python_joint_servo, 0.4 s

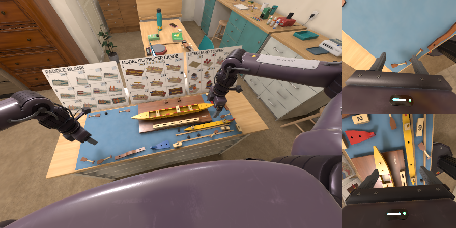R joints 102 62 -116 102 -74 3 45, 459 -324 152, 0 1 -100, -100 10 0, 110. L joints 108 69 -127 110 -69 -1 -97, 416 348 127, 0 0 -100, -72 -70 0, 68. Torso joints 786. Base. Camera 124 -14 684, 53 -11 -84, -20 -98 0
right.servo_j([1.787, 1.077, -2.017, 1.786, -1.295, 0.051, 0.790])
right.gripper.move(0.110)
left.servo_j([1.889, 1.207, -2.213, 1.915, -1.203, -0.012, -1.698])
left.gripper.move(0.068)
torso.move(0.786)
base.move(0.000, 0.000, 0.000)

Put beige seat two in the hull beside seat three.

right.servo_j([1.786, 1.079, -2.019, 1.734, -1.296, 0.064, 0.734])
right.gripper.move(0.070)
left.servo_j([1.889, 1.206, -2.213, 1.915, -1.203, -0.012, -1.697])
